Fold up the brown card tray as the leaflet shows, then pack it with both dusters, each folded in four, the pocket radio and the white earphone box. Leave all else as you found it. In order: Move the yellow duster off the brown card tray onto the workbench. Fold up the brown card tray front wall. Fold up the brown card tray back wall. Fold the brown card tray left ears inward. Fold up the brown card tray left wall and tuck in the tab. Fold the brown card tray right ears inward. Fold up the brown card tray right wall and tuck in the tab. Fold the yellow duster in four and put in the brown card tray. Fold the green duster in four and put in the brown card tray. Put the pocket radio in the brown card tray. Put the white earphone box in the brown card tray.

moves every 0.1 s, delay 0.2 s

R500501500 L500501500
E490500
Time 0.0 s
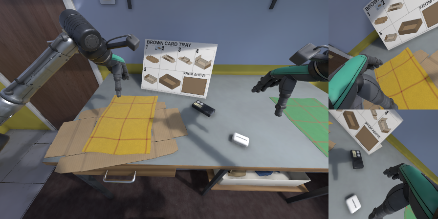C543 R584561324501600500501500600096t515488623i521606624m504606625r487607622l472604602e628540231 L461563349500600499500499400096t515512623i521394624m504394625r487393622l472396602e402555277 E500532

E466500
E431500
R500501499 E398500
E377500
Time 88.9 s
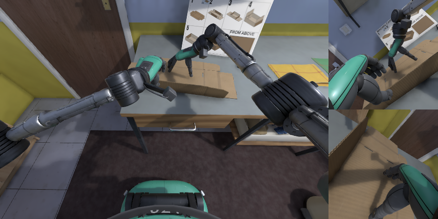C555 R523603376498600500406498535096t515488623i521604625m504606625r487607621l472604602e571556291 L493577340515588545474547416044t515483624i521424625m504424625r487423622l473421610e400566270 E500544

R498501486 L467490506489496503500t500502500i500498500m500498500r500498500l500498500
R497502483500498500500 L467493509488495503500t500502500i500498500m500498500r500498500l500498500e489481500
R498504480500498500500 L467496510488494503500t500502500i500497500m500498500r500498500l500498500e491483500
R497504480500497500500 L467497510488494503500t500503500m500497500r500497500l500497500e493485501
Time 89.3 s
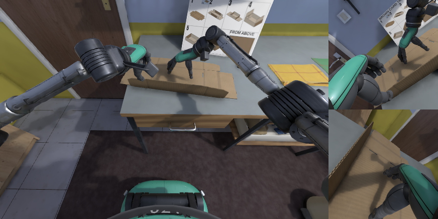C555 R523603371499600501405498532096t515488623i521604625m504607625r487607621l472604602e576559288 L479572342508595530477532408049t515485624i521421625m504421625r487421622l473419610e395559270 E500544

R497505481499497500500 L468499510488494503500i500498500
R497507485 L471499510489494502500
R498507490 L475500509490495502500
R499508494500499500500 L478500508491495502500
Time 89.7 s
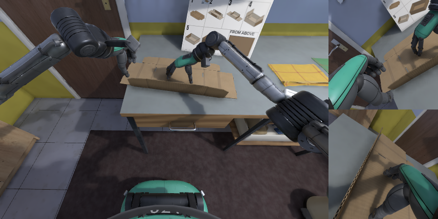C556 R521604363499600501404499529096t515488623i521604625m504607625r487607621l472604602e581563284 L465571346503599515484515402054t515488624i521419625m504419625r487418622l472416610e392554270 E500544

R500508497 L481501507492496501500
R500508499 L485501507493496501500
R500507500 L486501507494497501500
R499506500 L490501506495497501500
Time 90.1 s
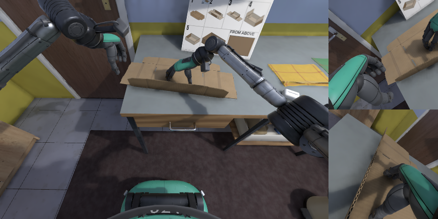C556 R521607361499600501404499528096t515487623i521604625m504607625r487607621l472604602e582564283 L457571348500600503490503401054t515488624i521419625m504418625r487418622l472416610e393552271 E500544

R499506499 L492502504495498501500
R497506497499499500500 L494503505496498500500
R494506496499498500500t501502501 L495504506497498500500
R491506494499497500500 L496504506497499500500
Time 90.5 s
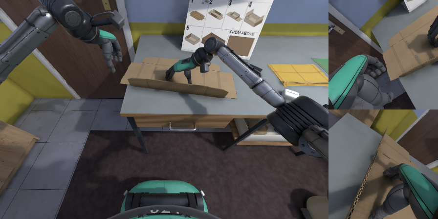C555 R521607362499600501404498528096t514486622i521604625m503606625r487607621l472604602e582565283 L453571350500600496494496400054t515488624i521419625m504418625r487418622l472416610e394551273 E500544

R489506492499497500500t502504501 L497504506496499501500
R488506491499496500500t503505502 L496505507496499500500
R487506491500496500500t503506502 L496505508496498500500
R486505491500496499500m502500500 L495505508495498500500
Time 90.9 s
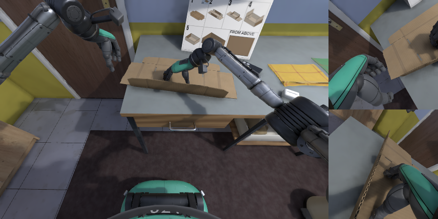C555 R517607359498600501403498524096t513485622i521604625m503606625r487607621l472604602e581565283 L452572353499600490495490401054t515488624i521419625m504418625r487418622l472416610e395551275 E500544

R486505490499496499500t504507502e497499502 L495505509495498500500
R485505489499495500500t504507503m502500501e497499502 L494506510495498500500
R485505489499495500500 L494506510495498501500
R485506489499495500500t503506502 L494505509495498501500
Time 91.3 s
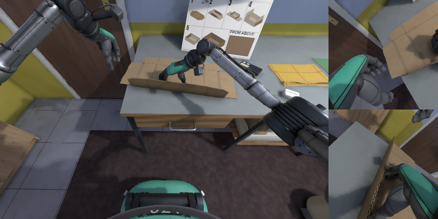C555 R512607356499600501402498519096t515487622i521604625m504606625r487607621l472604602e580565283 L450574356500599483498483401054t515488624i521419625m504418625r487418622l472416610e398551278 E500544

R485506489499495500500 L495505509495498500500
R484506489499495500500 L495506509495498500500
R484506489499495500500 L494506509495498500500
R484506489499495500500i502504499 L494505510495498500500
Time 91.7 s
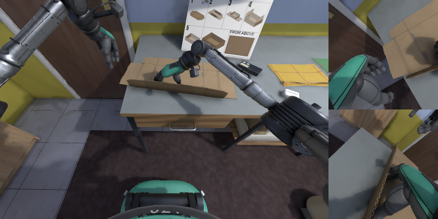C555 R506607352498600501401498513096t516488623i520603625m505606626r487607621l472604602e578566284 L448576359500597476501476403054t515488624i521419625m504418625r487418622l472416610e402550281 E500544

R483506489500495500500m500501500 L494505510495498500500
R483506489500495500500t500506502i503504499 L494505509495498500500
R484506489499495500500i503504499 L494505509495499500500
R485506489499495500500 L495506509495499500500
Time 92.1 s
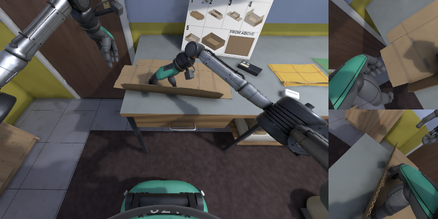C555 R500607349498600501400498507096t517487623i520605624m504606626r487607621l472604602e575566284 L445577363501595468504468405054t515488624i521419625m504418625r487418622l472416610e406548284 E500544

R485506490499495500500 L495506508495498500500
R486506491500496500500t500506502 L495504507496498500500
R488506491500496500500i503503499m500501499 L496504506497499499500
R489506492499496500500t499506502 L496504505497499499500
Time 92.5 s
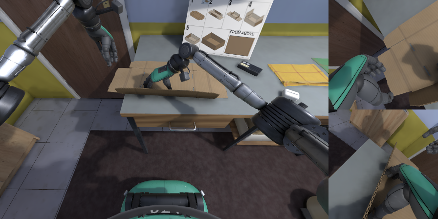C555 R495607346498600501400498502096t516487623i520606624m505606626r487607621l472604602e573567285 L443579366502592461506461408054t515488624i521419625m504418625r487418622l472416610e410546287 E500544

R490506493499496500500i504503499m499501499 L497503505497499500500
R492505495 L498502504
R495505496t499507502m499501500 L499502502
L499502501
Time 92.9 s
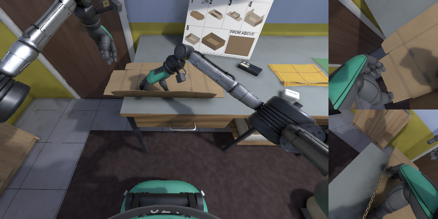C555 R492607344499600500400499499096t516487623i521607624m504607625r487607621l472604602e571567285 L442579368503591458507458410054t515488624i521419625m504418625r487418622l472416610e413545289 E500544

Rt498507502
Ri502501500m500500501
hold
Rt499508502
Ri502500500
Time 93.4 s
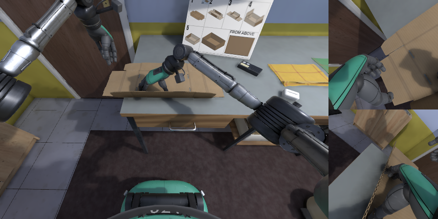C555 R491607344499600501400499499096t515487623i522607624m504607625r487607621l472604602e571567285 L442580368503591458507458410054t515488624i521419625m504418625r487418622l472416610e413545289 E500544

Rt499507502 L499501499
Rt499507502
Ri501501499 L499501499
Rm501500500
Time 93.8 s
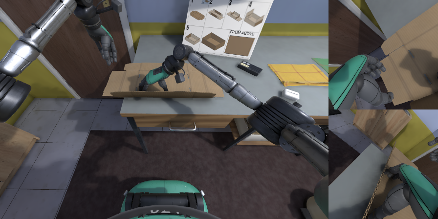C555 R491607344498600501400498499096t515488623i522606624m504606625r487607621l472604602e571567285 L442580368503591458507458409054t515488624i521419625m504418625r487418622l472416610e413545289 E500544

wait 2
R499505499
R500503499i501503499
R500500500
R502496503i501503499
R506495507500500500500t500504501i501503499
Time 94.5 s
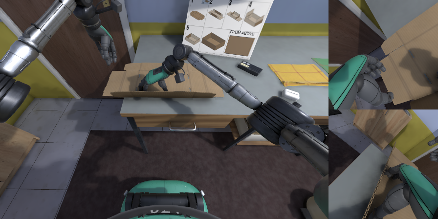C555 R491607344499600500400499498096t515489623i521605624m504606625r487607621l472604602e571567285 L442580367503591458507458410054t515488624i521419625m504418625r487418622l472416610e413545289 E500544

R512495511500502500500t500499500i500501500
R517497515500503500500t501495499i499499500
R520499517500504500500t501494499 L500501500
R519501516500503500500
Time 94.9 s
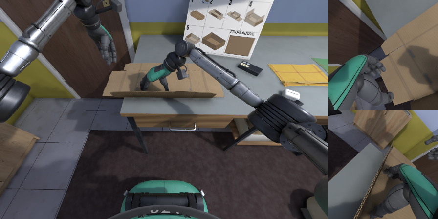C556 R495605347499600500400499500096t514493624i522607624m504606625r487607621l472604602e572565286 L442579367503591458507458410054t515488624i521419625m504418625r487418622l472416610e413545288 E500544

R516503513500503500500
R510506508
R505508504
R502509501
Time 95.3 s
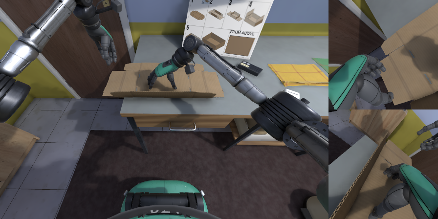C556 R502605353499600500400499504096t515488623i521606624m504606625r487607621l472604602e573564286 L442580367503591458507458410054t515488624i521419625m504418625r487418622l472416610e413545288 E500544

R500507500
R500505499
R500505499m499500500
hold
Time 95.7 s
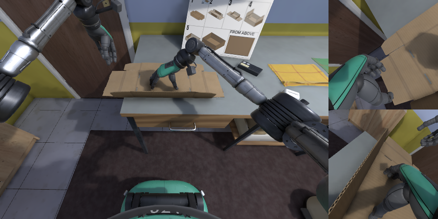C555 R503607354498600500400498505096t515488623i521606624m505606625r487607621l472604602e573565286 L442579367503591458507458410054t515488624i521419625m504418625r487418622l472416610e413545289 E500544

R500505500
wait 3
R500505499m499501500
R500505498t500500499 B502500500
R500505496t500499499 B503500500
R500505495t500498498 B505500500
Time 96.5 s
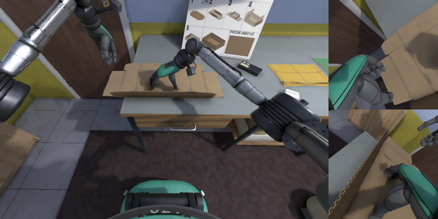C555 R503607353498600501400498504096t515487622i521606624m504606625r487607621l472604602e573565286 L442580367503591458507458410054t515488624i521419625m504418625r487418622l472416610e413545289 E500544

R501505494t500497498 B506500500
R501505492t500497499 B508500500
R500505491m500502501e509501497 B509500500
R500504489e509501496 B511500500
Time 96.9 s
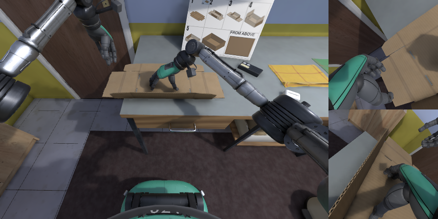C555 R503607351498600501400498504096t515485620i521606624m504606625r487607621l472604602e575566285 L442579367503591458507458410054t515488624i521419625m504418625r487418622l472416610e413545289 E500544

R500504488t501500500e509502495 B512500500
R500505487 B513500500
R500505486m500501500 B514500500
R500505484t500501501 B515500500
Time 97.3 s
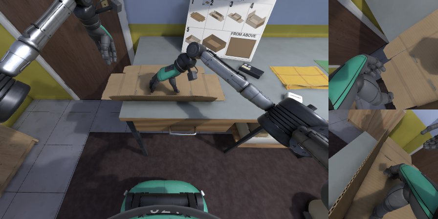C555 R503607347498600501400498504096t515484620i521606624m504606626r487607621l472604602e579567283 L442579367503591458507458409054t515488624i521419625m504418625r487418622l472416610e413545289 E500544

R500505484 B516500500
R500505483t500502501 B517500500
R500505483 B517500500
R500505483 B517500500
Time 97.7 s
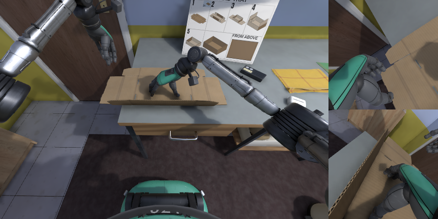C555 R503607341498600501400498504096t515484621i521606624m505607625r487607621l472604602e583569281 L442579367503591458507458410054t515488624i521419625m504418625r487418622l472416610e413545290 E500544

R500505482m499500500 B517500501
R500505482t499500500 B518500501
R500505483t499499499 B518500500
R500505483t499499500 B517500500
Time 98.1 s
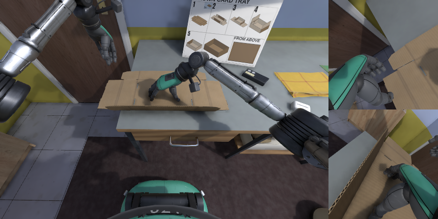C555 R503607334498600501400498505096t515484621i521606624m504607625r487607621l472604602e586571278 L442579367503591458507458410054t515488624i521419625m504418625r487418622l472416610e413545290 E500544

R500504483m498500500 B516500500
R501504484 B516500500
R501504485t499500500 B516500500
R500504486t499501500 B515500500
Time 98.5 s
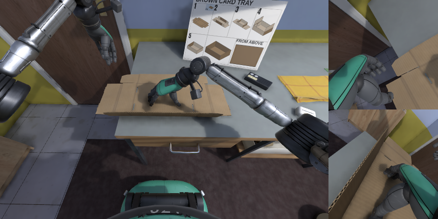C555 R502607327498600501400498504096t515483620i521606624m504607625r487607621l472604602e590572275 L442579367503591458507458410054t515488624i521419625m504418625r487418622l472416610e413545290 E500544

R500504487 B514500500
R501504488m498499501 B512500500
R501504489t500501500 B511500500
R501504490 B510500500
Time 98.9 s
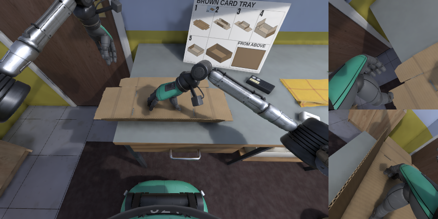C555 R502607321498600501400498504096t514483620i521606624m504607625r487607621l472604602e592572272 L442580367503591458507458410054t515488624i521419625m504418625r487418622l472416610e413545289 E500544

R500504491 B509500500
R500504493m499498501 B507500500
R500504495m499498501 B505500500
R501504496 B504500500
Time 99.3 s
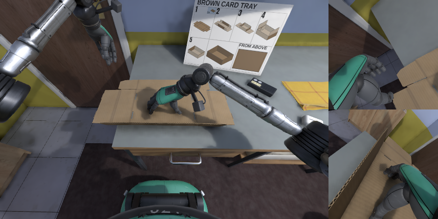C556 R502607317498600501400498504096t514483620i521606624m504607625r487607621l472604602e594573270 L442580367503591458507458410054t515488624i521419625m504418625r487418622l472416610e413545289 E500544

Rm499498501
hold
hold
hold
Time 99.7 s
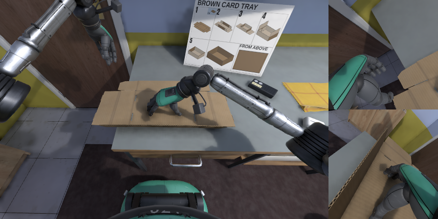C556 R502607316497600501400497504096t514484620i521606624m504607625r487607621l472604602e594573269 L442580367503591458507458410054t515488624i521419625m504418625r487418622l472416610e413545288 E500544

Rm499497500
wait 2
R500501500500500500500
Rm499496501
hold
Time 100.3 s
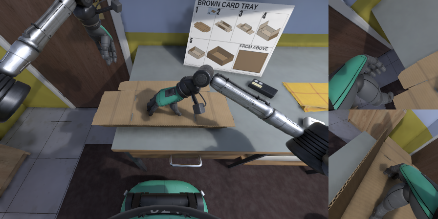C555 R502607316497600501400497504096t514484620i521606624m503606625r487607621l472604602e594573269 L442580367503591458507458410054t515488624i521419625m504418625r487418622l472416610e413545289 E500544

Rm501501500
hold
Rt500502501
Rt501503503m501501500 L500502500
Rt501504503 L501503500
Rt501504502 L503509499499501500500
Rt501505501 L506518499497503500500
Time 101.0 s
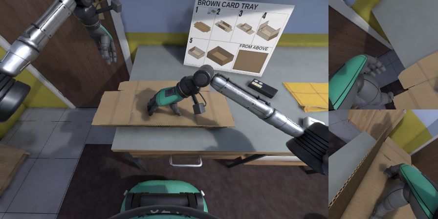C556 R502607316497600501400497504096t515484621i521606624m504606625r487607621l472604602e594573269 L442580367503591458507458410054t515488624i521419625m504418625r487418622l472416610e413545289 E500544

R500503500t501506501 L508525499496504500500
L509528499496504500500
Rt501505502 L510528499497504500500
R499504500 L509528499497504500500
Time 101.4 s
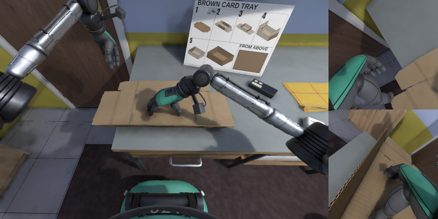C555 R503607316498600501400498504096t515487622i521606624m505606625r487607621l472604602e594573269 L445587367501589454503454411054t515488624i521419625m504418625r487418622l472416610e416548289 E500544

Rm499500500 L507526499497503500500
Rt500505502 L504524500
L503522500
L502521500
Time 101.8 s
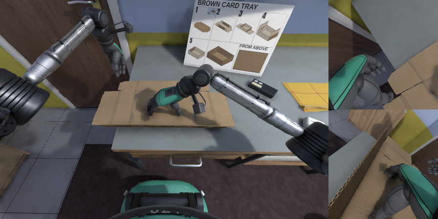C555 R502607316498600501400498504096t515487622i521606624m504606625r487607621l472604602e594573270 L448597366499587450499450413054t515488624i521419625m504418625r487418622l472416610e420551290 E500544

Rt500505502 L501520499
L501520499
L501516498
Rm500501500 L501512495
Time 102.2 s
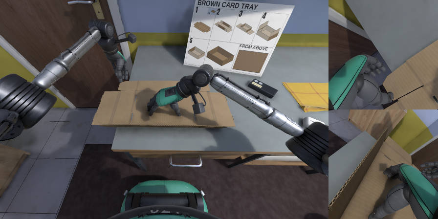C555 R502607316498600501400498504096t515487623i521606624m504606625r487607621l472604602e594573270 L449606366499587450499450413054t515488624i521419625m504418625r487418622l472416610e421555289 E500544

L500508493
Rt500506502 L500504491
L500501490
L500501490
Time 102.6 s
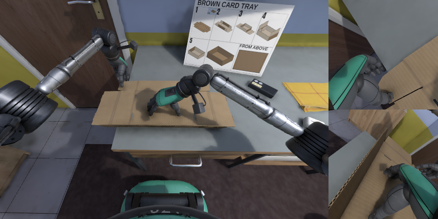C555 R502607316498600501400498504096t515487623i521606624m504606625r487607621l472604602e594573270 L449610364498587450499450413054t515488624i521419625m504418625r487418622l472416610e418557287 E500544

L500499492
L500496495
L500493498
L500491499
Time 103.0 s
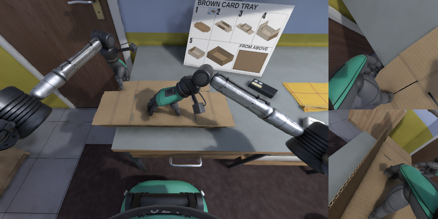C555 R502607316498600501400498504096t515488623i521606624m504607625r487607621l472604602e594573270 L449609360498587450499450413054t515488624i521419625m504418625r487418622l472416610e415559285 E500544

L500491500e497493502
L500490500
L501491500
L504492500
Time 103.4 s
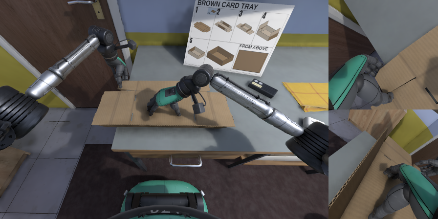C555 R502607316498600501400498504096t515488623i521606624m504607625r487607621l472604602e594573270 L449605360499587450499450413055t515488624i521418625m504418625r487418622l472416610e414556286 E500544

L507495500
L511498500
Rm500499500 L513500500i500501500
L515501500
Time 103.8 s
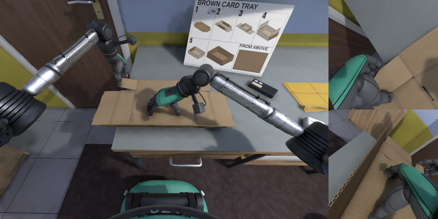C556 R502607316498600501400498504096t515488623i521606624m504607625r487607621l472604602e594573270 L451602359499587450499450413055t515488624i521418625m504418625r487418622l472416610e415556286 E500544

L515501500
L515501500
L516500500i500503500
L517499500
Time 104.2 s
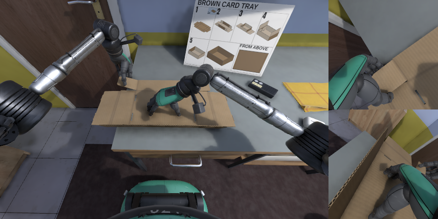C556 R502607316498600501400498504096t515488623i521606624m504607625r487607621l472604602e594573270 L457602359499587450499450413055t515488624i521417625m504418625r487418622l472416610e418556288 E500544

Rt499506501 L518499500r500501500l500501500
L519500499500501499500
L519500499t500497500i501502500r500505500l500504500
Rt498506502 L519500499t501492500i501504500m500502500l500504500
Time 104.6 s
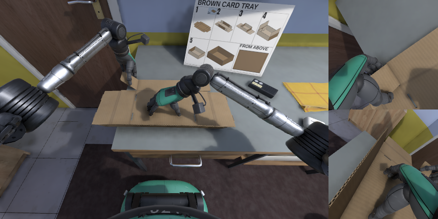C556 R503607316498600501400498504096t516487623i521606624m504606625r487607621l472604602e594573270 L463602360499587450500450413056t515488624i520417625m504418625r487418622l472416610e422556289 E500544

L519499499t501485499i501508500m500504500
Rm500501500 L520498498t501479496i501513499m500506499
L520497498t501482496i501513499
L521497497t500490497i502514499m500506499r500505500l500505500
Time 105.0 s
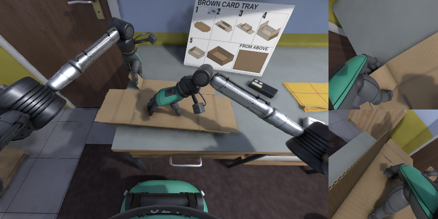C556 R502607316498600501400498504096t517487623i521606624m504606625r487607621l472604602e594573269 L470601359499587450499450413045t516478624i519416625m504421625r487422622l472420610e427556291 E500544

Rt497507501 L521497497t499497500i501511500m500503500r500504500
Rt496507501 L521496497t498507502i501507500m500500501r500501500l500502500
L520496497t497513503i501504500m500497501r500498500l500498500
Rt496507502 L521496497t497515502i501502500m500497501r500497500l500497500
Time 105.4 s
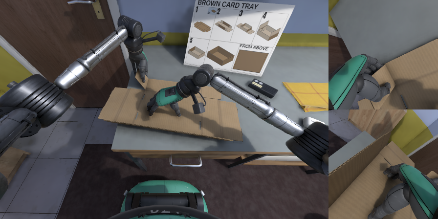C556 R502607316498600501400498504096t516487623i521606624m504606625r487607621l472604602e594572269 L478599359499587450499450413028t518467622i519421625m504427624r487426622l472425610e431555292 E500544

Rm500501501 L520497497t498512501i502505500m500499500r500499500
Rt497508502 L519496497t498508500i502507500e509494503
L518496497t500497500i502502500r500503500l500502500
Rm500499500 L518496497t500486499i501504500m500502500r500501500l500501500
